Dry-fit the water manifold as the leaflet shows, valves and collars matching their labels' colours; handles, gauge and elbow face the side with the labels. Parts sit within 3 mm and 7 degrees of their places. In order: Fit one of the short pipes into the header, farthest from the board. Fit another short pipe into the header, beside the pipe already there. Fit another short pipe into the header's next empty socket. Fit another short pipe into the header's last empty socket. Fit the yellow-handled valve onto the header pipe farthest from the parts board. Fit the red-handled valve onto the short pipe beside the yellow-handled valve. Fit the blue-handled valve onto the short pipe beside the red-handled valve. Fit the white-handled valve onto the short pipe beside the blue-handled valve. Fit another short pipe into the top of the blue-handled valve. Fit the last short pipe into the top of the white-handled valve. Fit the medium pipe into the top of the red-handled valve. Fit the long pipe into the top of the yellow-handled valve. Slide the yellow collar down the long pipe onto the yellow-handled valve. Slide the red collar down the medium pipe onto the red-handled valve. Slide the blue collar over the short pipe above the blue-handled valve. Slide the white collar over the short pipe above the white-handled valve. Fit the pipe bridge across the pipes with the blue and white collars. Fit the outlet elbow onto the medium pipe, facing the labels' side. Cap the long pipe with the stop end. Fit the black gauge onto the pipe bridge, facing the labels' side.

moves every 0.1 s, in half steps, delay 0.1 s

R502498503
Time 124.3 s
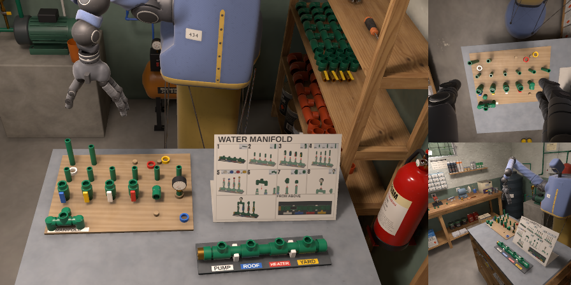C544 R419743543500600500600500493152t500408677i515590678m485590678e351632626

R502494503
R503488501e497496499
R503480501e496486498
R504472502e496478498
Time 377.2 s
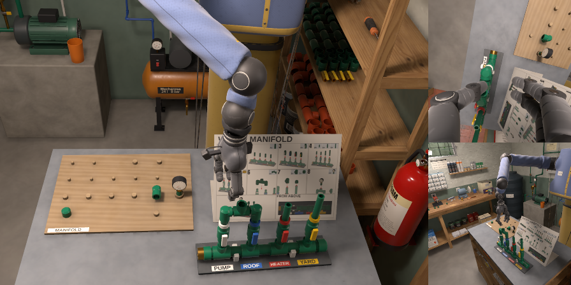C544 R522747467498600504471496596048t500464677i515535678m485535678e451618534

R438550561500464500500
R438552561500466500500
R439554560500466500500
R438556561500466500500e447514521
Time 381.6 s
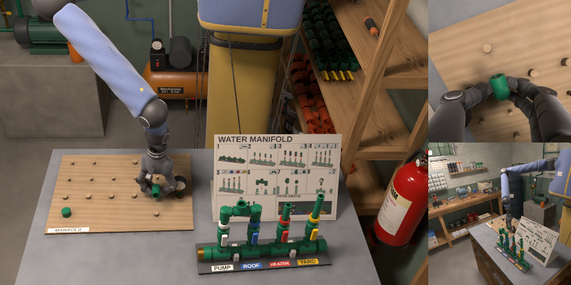C544 R468811516497600501405497530019t500479676i515521678m485520678e397659561

R503464501t500506498i500496499m500495498e497476499
R502466503e497476499
R503470501t500505499i500497499m500496499e495486503
R501476502t500504499
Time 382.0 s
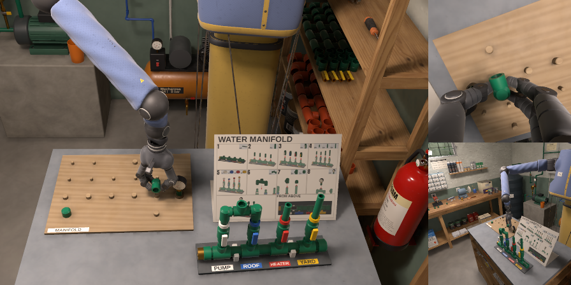C544 R468804516497600501405497530020t500479676i515521678m485521678e396654561

hold
Ri500498499m500497499
Rt500503498
Rt500503499i500499499
R503492501
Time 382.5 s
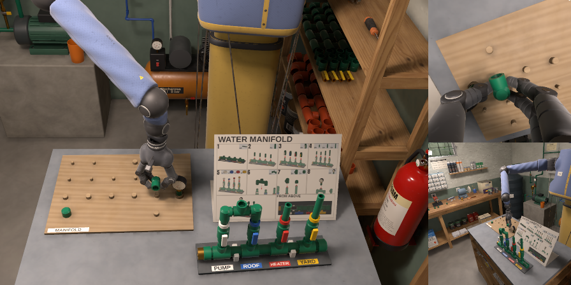C544 R468802516497600501405497530020t500478676i515521678m485521678e396653562

R507480500t500505499i500497500m500496499
R515466497t500508497i500495499m500494498
R533452488
R550442478t500507498
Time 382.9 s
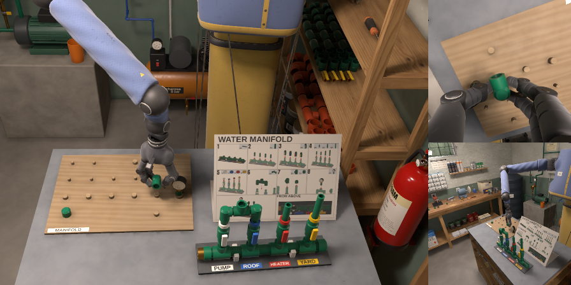C544 R470798515497600501405497530020t500478676i515521678m485521678e396651562

R568440469t500505499
R579442464i500496499m500495499
R583446461e563472453
R587448461500498500500t500504498i500497499m500496499
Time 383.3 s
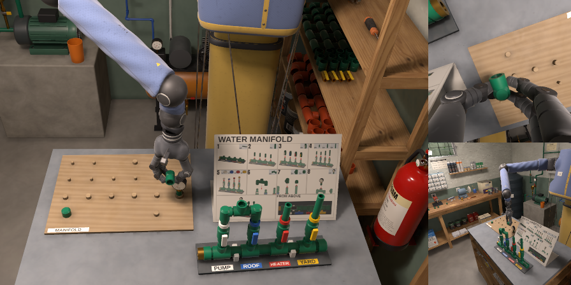C544 R483786509497600501405497530020t500478677i515521678m485521678e405646554

R589452460t500503499i500498499m500497499
R585456462500498500500t500502499
R587454461m500498499
R589454460t500503499i500498500
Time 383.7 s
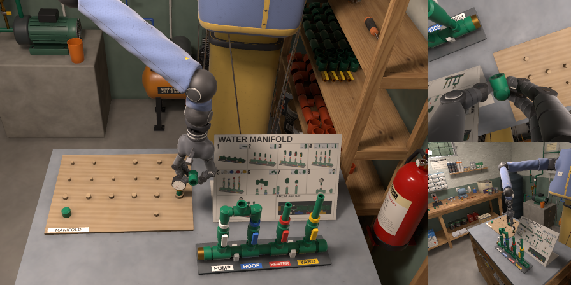C544 R502776500497600501404497529020t500478676i515521678m485521678e420640545

R590454459500498500500t500504499m500497499
R589456460t500505498i500497499m500496499e579478466
R589458460497498499500
R589456460
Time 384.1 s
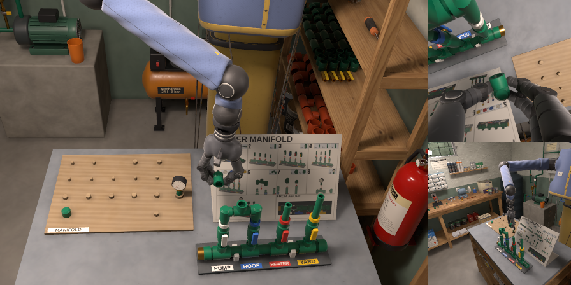C544 R521767491497600501404497528020t500478676i515522678m485521678e437636537

R587456461t500504499
R590456461t500505499i500496499m500495499e591466478
R589458460500498500500t500506498e600454481
R590454459e600468484
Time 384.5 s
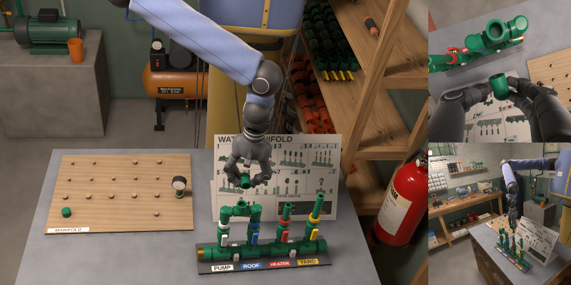C544 R541758482497600501404497528020t500478676i515521678m485521678e456630531

R589458460t500505498i500497499e595486487
R587462461497498499500t500504499m500496499
R579470464t500503499i500498499
R569478470
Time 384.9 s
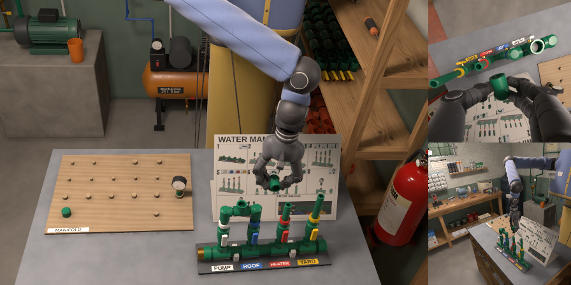C544 R560749472497600501404497526020t500479676i515521678m485521678e477624529

R549492479m500497499
R533502488t500503499i500498500
R516504494
Rt500504499
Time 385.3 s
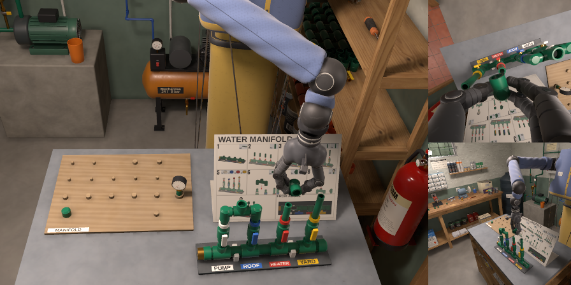C544 R572747467497600500403497526020t500478676i515522678m485521678e490625528

Ri500497499
Rt500503499i500498499
R501498502
R499500496t500502499i500499500m500498499
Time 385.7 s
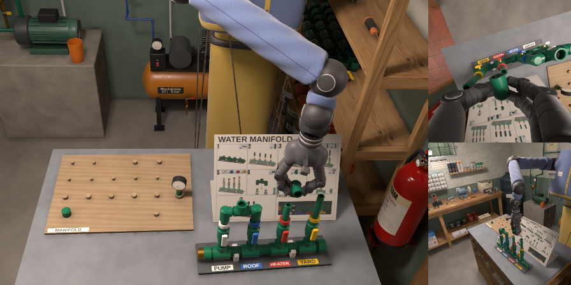C544 R572747466498600500403498526020t500478676i515522678m485521678e491625528

R495502489501500502500
R490506485501498502500t500503499
R490508485499498503500t500504499i500497499m500496499
R491512487t500505499i500496499
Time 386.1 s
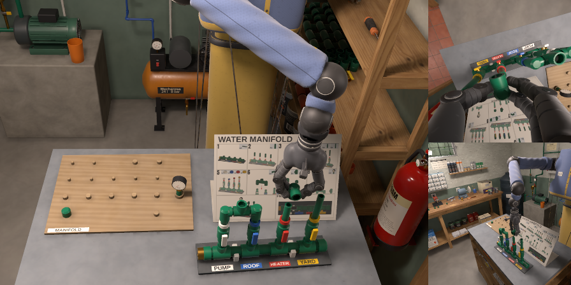C544 R570749464497600500403497525021t500478676i515522678m485521678e492626528

R494514492
R496514498t500504499i500497499
R501512502t500503499i500498499
R502512503t500502499m500497499
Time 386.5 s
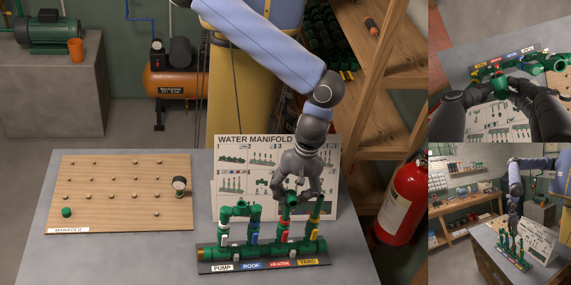C544 R568752461496600500403496525020t500478677i515521678m485521678e493628528

R502512503i500499499m500498499
R502514503t500502499i500499500
R504516502t500503499
R503514501t500505499i500497500m500496499
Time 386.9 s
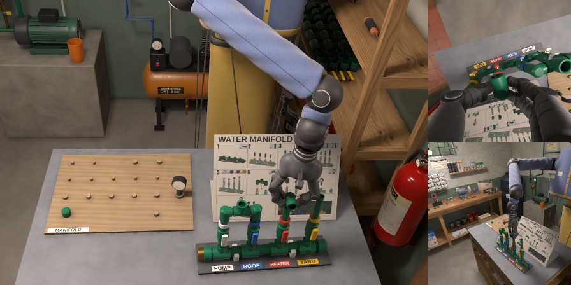C544 R568755461496600500403496525021t500478677i515522678m485521678e493630527

R501512502t500506498i500496499m500495499
R502506503
Rt500504499m500496499
Rt500503499i500498499m500497499
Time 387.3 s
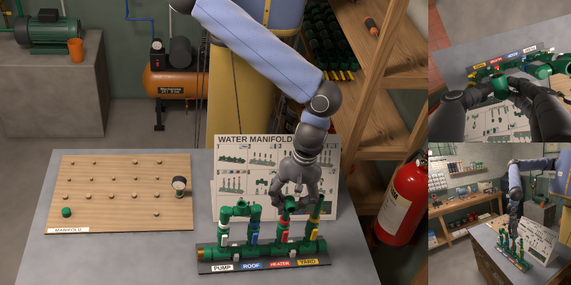C544 R569758461496600500403496525020t500479676i515522678m485521678e493632527

Rt500502499
R501500502501500502500t500502499m500498499
Rt500501500i500499500m500499500
R502498503t500499500i500501500m500501500
R502496503t500498500i500502500m500502500
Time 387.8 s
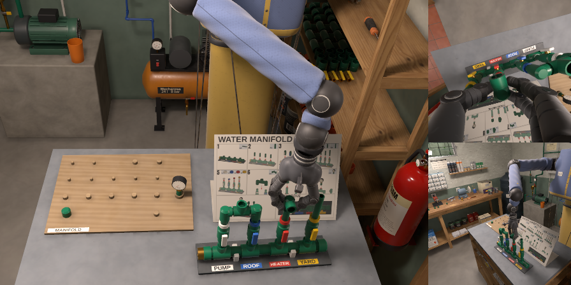C544 R568758461495600501403495525021t500478676i515522678m485521678e494632527

R501494502t500497500i500504500m500504500
R501486502t500496500i500505500m500505500
R502478503t500488500i500512500m500512500
R504462502t500489500i500510500m500511500
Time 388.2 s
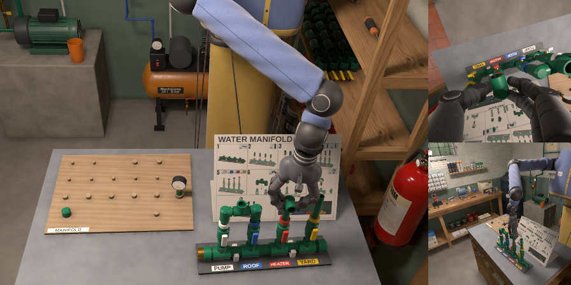C544 R568757461495600501403495525027t500475677i515525678m485524678e494632527

R502446503
R496436505
R487436506
R471444507500502500500e478458507
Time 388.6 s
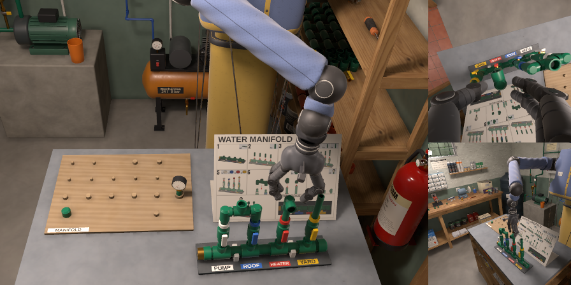C544 R568747462495600500403496525048t500464677i515535678m485535678e492625528

R455460511e468452510
R432476514502504499500e448464508
R419490519502508499500e432484507
R408506521500510500500
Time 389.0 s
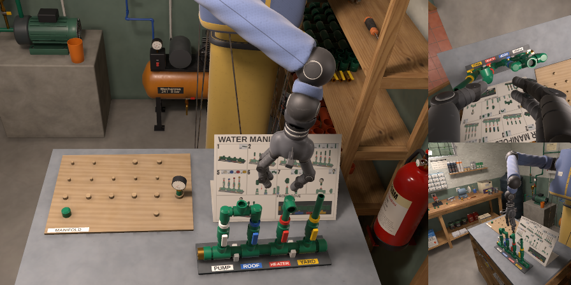C544 R558738463496600500404496527048t500464677i515535678m485535678e482614530

R401514521500512500500
R404520521503512501500
R404524521503512501500
R406526522500512500500
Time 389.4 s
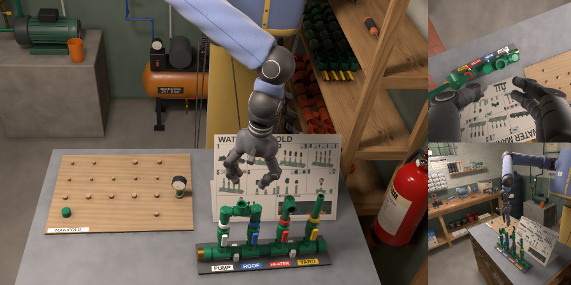C544 R536741467496600501406496535048t500464677i515535678m485535678e462614533

R404528521500512500500
R404530521501512502500
R404530521501512502500
R404530521500512500500
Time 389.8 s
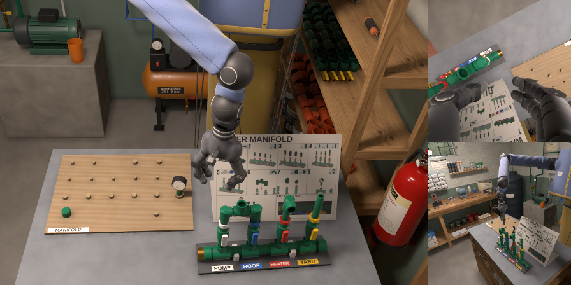C544 R514748471496600501410496544048t500464677i515535678m485535678e442618537

R405528520500512500500
R404528521500512500500
R404528521500512500500
R402530522500512500500
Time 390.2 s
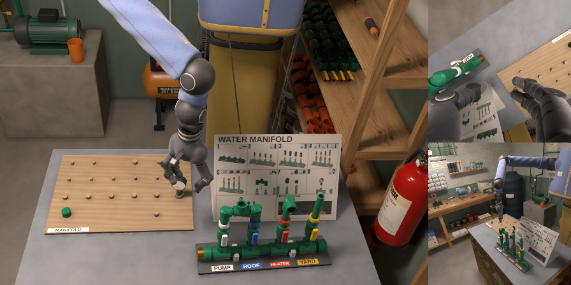C544 R492755475497600502415496552048t500464677i515535678m485535678e425622544

R406528522501512502500
R405528520501512502500
R405528520500512500500
R404528521498512501500
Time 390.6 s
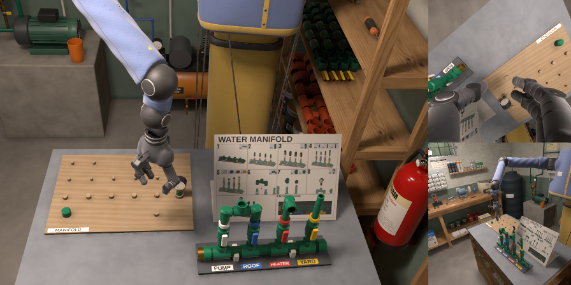C544 R470762479497600503420496559048t500464677i515535678m485535678e410627552

R404528521498512501500
R404528521500512500500e454520536
R404528521500512500500e455518537
R405526520498512501500e459524535
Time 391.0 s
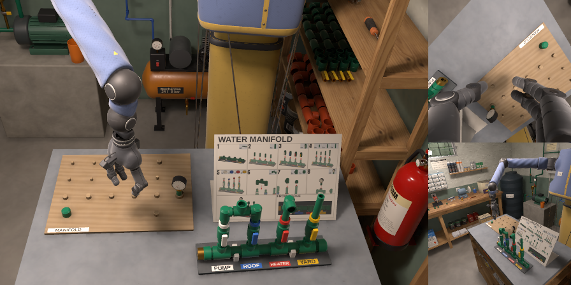C544 R448769483497600503426496567048t500464677i515535678m485535678e397631562

R404530521498514501500e460524537
R405530520500512500500
R408534521500512500500
R408538521498512501500e464540536
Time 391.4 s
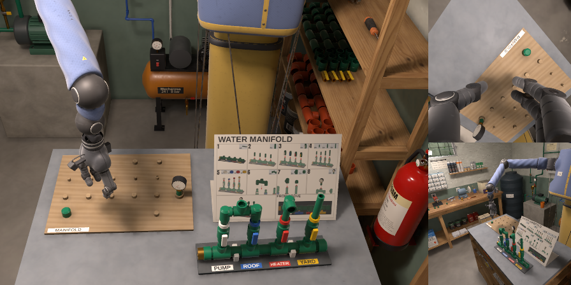C544 R426776487498600503432496573048t500464677i515535678m485535678e387635570

R410544520498512501500e469546533
R416550518500510500500e480540521
R427556517500508500500
R446558512498506501500
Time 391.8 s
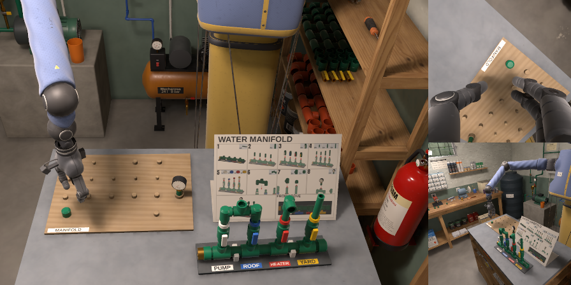C544 R406787491499600503439496579048t500464677i515535678m485535678e380643578

R462564511499504503500
R478552507
R492536503498502501500e505540497
R499518503
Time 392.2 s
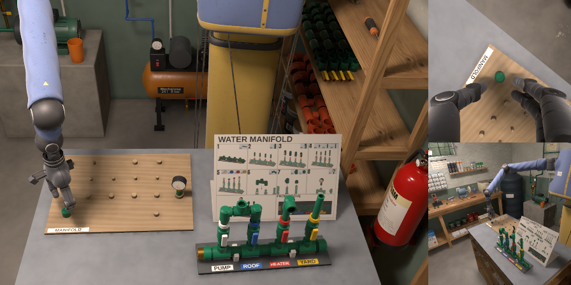C544 R396801493498600504442496581048t500464677i515535678m485535678e380650578

hold
hold
hold
hold
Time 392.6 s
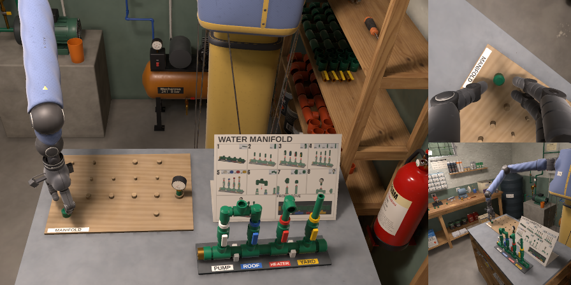C544 R395803493498600503442496581048t500464677i515535678m485535678e380653579

hold
hold
R503496501
hold
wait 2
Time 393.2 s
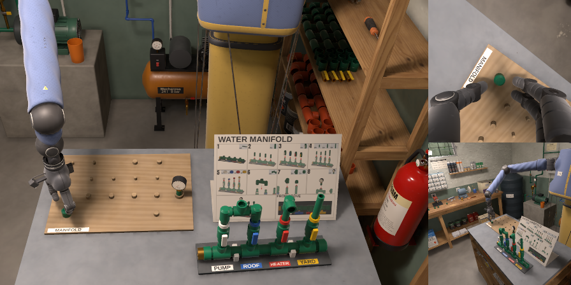C544 R396803493498600503442496581048t500464677i515535678m485535678e380653578

R501506502t500505500i500495500m500495500
R500518500
R503528501t500505500i500495500m500495500
R503530501
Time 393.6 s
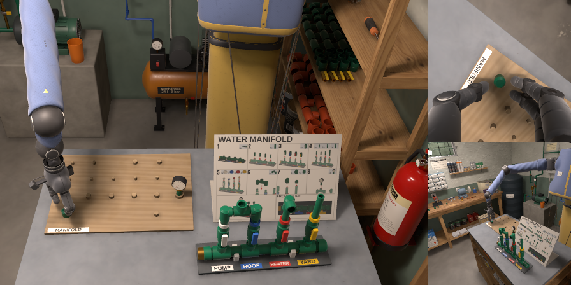C544 R395806492498600503442496581040t500468676i515531678m485531678e381654578

R503526501t500509497i500493498m500493498
R503522501t500503499i500498499m500498499
R502516503t500499500i500500501m500499500
R502508503t500496502i500502501m500502501
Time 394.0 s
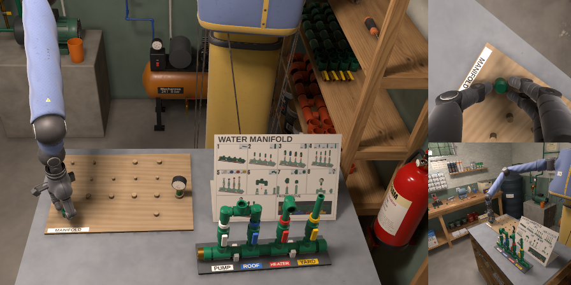C544 R395813492498600503442496581030t500474675i515527677m485527677e382659576

R501502502
hold
hold
Rt500504500i500496500m500496500
Rt500505500i500495500
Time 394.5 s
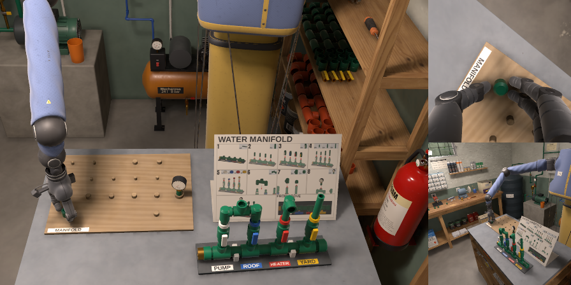C544 R395814492498600503442496581035t500470677i515528678m485528678e383660576

Rt500505500m500496500
Rt500505500i500495500m500496500
Rt500501500i500499500m500500501
Rt500507498i500495499m500495499
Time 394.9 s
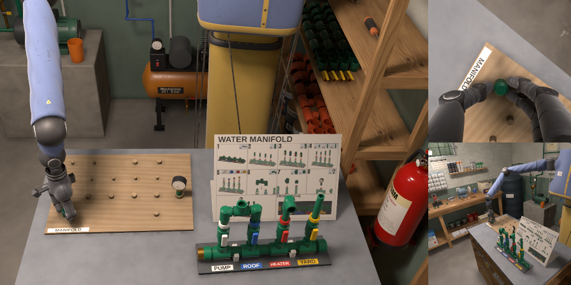C544 R395814492498600503442497581024t500476677i515523678m485523678e383660576

Rt500514495i500490497m500490497
Rt500515494i500488496m500488496
Rt500512496
R502488503t500510496i500490497m500491497
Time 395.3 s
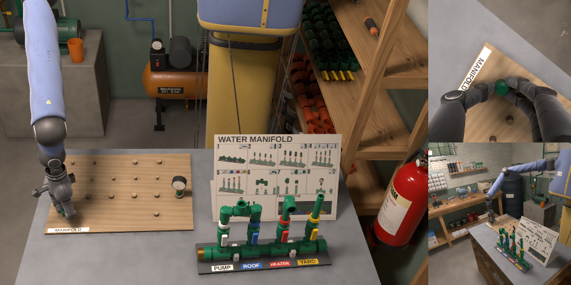C544 R395814492498600503442496581018t500480675i515521678m485521677e383660576

R502480503t500509497i500491498m500492498
R503472501i500492498m500493498
R503466501t500508498m500494499
R504462502t500507498i500493498m500495499
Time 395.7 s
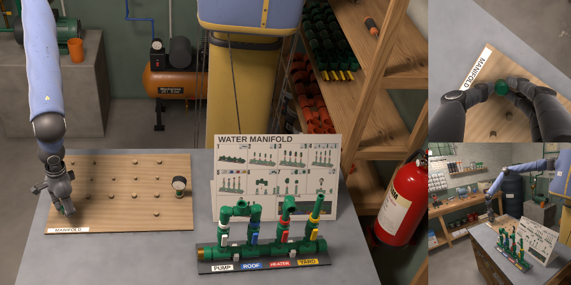C544 R395810492498600503442497582018t500480676i515521678m485521677e382658577

R502464503t500506498i500494498m500495499
R501470502t500505498i500496498m500496498
R501476502t500504499i500497499m500497499
Rt500503499m500498499
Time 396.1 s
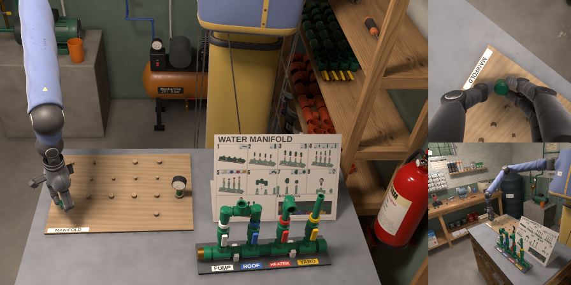C544 R395804492498600503442497581019t500479676i515521678m485521678e380654578

hold
Rt500504498
Rm500497499
R504492502
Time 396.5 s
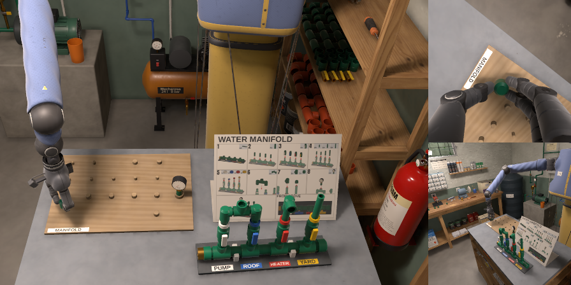C544 R395803492498600503442496581020t500479676i515521678m485522678e380653578

R507478503t500506498i500495498m500496498
R511460502t500508498i500494498m500494498
R524442503i500493498
R542432505t500509497i500493498m500494498e500468500
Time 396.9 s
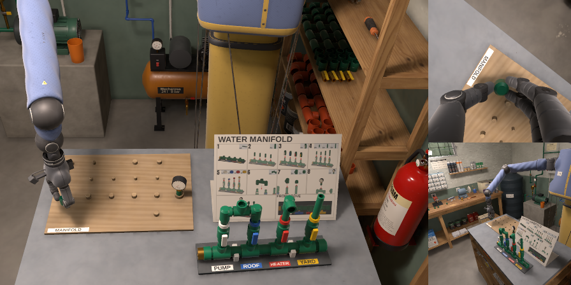C544 R397797492498600503442497581019t500479676i515521678m485521677e379651580

R562434506t500508497e504466492
R578440508t500507497i500494498m500495499
R591448506t500506498
R598452506
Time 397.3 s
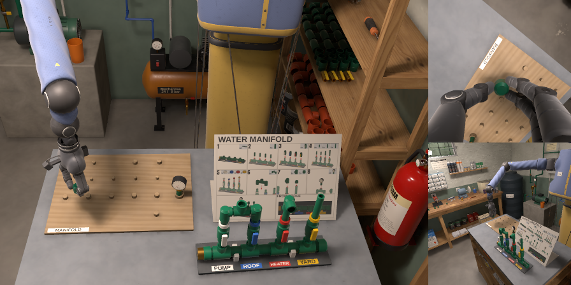C544 R411784494498600502442497582019t500479676i515521678m485522678e378644580

R603462510i500495498
R605466509m500496499e528488467
R608468510t500506498e532488464
R609470509500498500500t500505498i500495499e535492459
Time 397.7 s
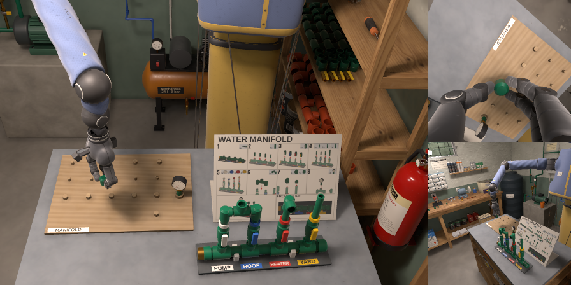C544 R434776495498600502442497582019t500479676i515521677m485522678e382640575

R607474508e536496461
R608470502e544492454
R607474505
R607468498
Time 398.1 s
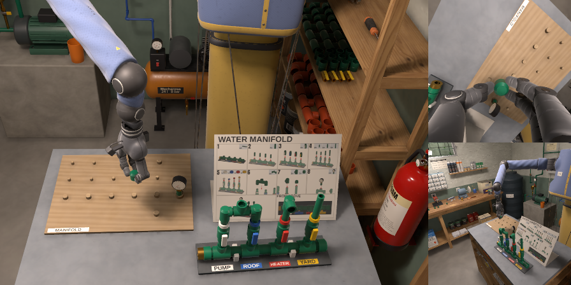C544 R457770496497600502442497581020t500479676i515521678m485522678e391637567

R607476501
R606470496e563490450
R606470494e569486449
R605470492e569494452
